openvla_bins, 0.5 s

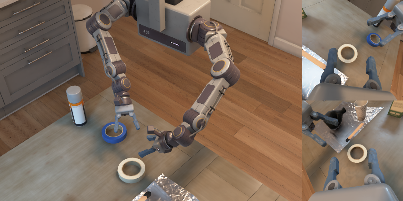R -96 111 1607, 14 97 -21, -99 13 -8, 72. L -18 172 1533, -74 27 62, 34 -64 69, 72. Base. Camera 1335, -4 -74 -67

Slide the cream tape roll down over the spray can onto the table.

129 148 146 128 128 128 255 129 148 146 128 128 128 255 128 128 128
